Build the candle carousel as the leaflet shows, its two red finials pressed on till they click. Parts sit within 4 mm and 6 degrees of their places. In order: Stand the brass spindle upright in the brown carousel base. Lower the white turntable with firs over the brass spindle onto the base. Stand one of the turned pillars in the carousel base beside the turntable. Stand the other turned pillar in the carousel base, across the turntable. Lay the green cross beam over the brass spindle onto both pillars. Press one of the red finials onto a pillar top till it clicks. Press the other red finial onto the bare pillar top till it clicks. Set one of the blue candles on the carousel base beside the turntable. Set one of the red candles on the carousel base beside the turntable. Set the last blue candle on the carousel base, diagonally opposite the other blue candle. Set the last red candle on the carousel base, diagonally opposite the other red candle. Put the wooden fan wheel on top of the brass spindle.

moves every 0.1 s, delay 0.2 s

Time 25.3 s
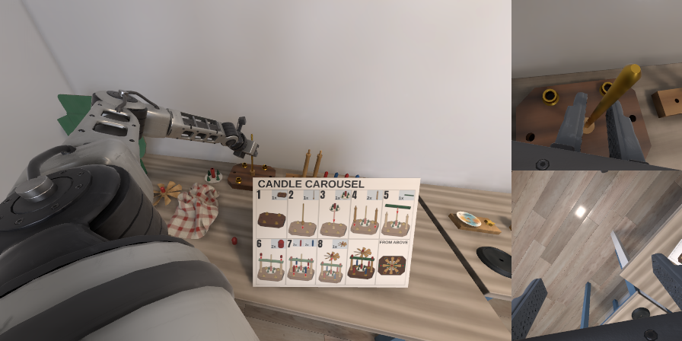C537 R594523210500600500437500578110e586500146 L496607417537571560585500448022e429536338 E550537

L490481483
L488483485500498500500
L485487488501493500500
L482495493501488500508
L482504499501485499500
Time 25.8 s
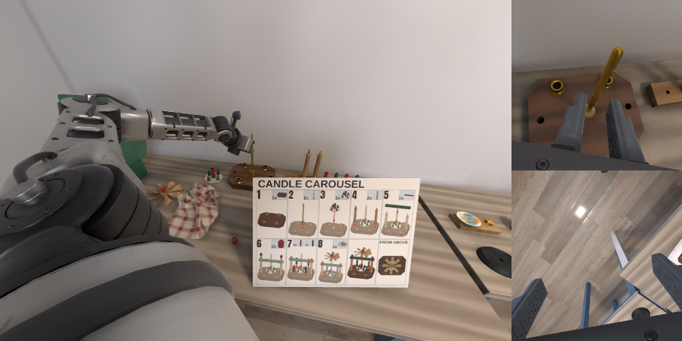C537 R594523210500600500437500578110e586500146 L489597409534570562588501452022e418537331 E550537

L481510503501483499500
L481511504501482500500
L482510504501481500500
L482509504501481500500
L481510504501482500500
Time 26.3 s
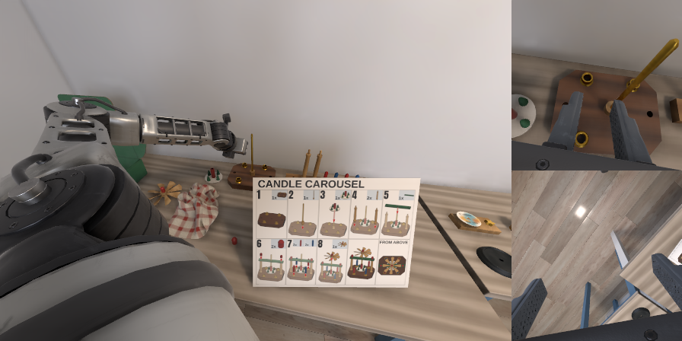C537 R594523210500600500437500578110e586500146 L479601410513569571598500482030e418537331 E550537

L481510503501482500500
L480510502501482500500
L481509502502482500500
L481510502502481500500
L481510502501481500500
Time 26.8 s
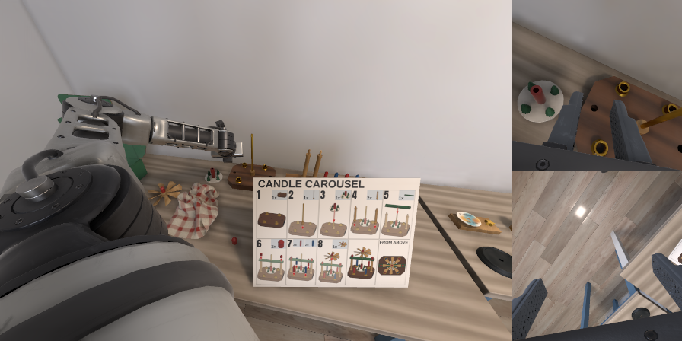C537 R594523210500600500437500578110e586500146 L468606412488567573599500516030e423537334 E550537

L481510502501482501500
L481510501501482501500
L481512501501482501500
L482514501501482500500
L485521500500485500500
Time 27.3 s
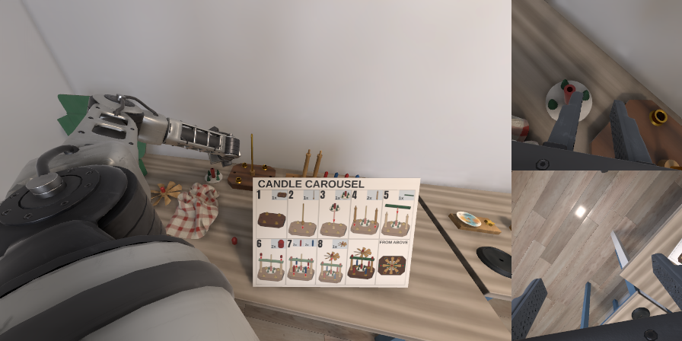C537 R594523210500600500437500578110e586500146 L459611413465565567589500546030e431538339 E550537

L490528500500491501500
L495525500500496501500
L499513500e505508501
hold
hold
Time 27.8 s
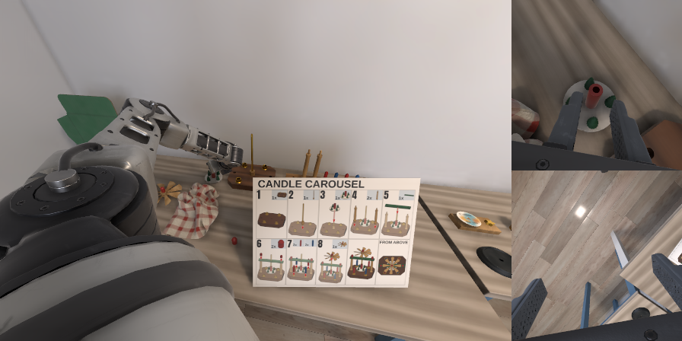C537 R594523210500600500437500578110e586500146 L453623413452564560579501562030e439542342 E550537

hold
L494508508
L488516515
L486519517
L488516515500500499500
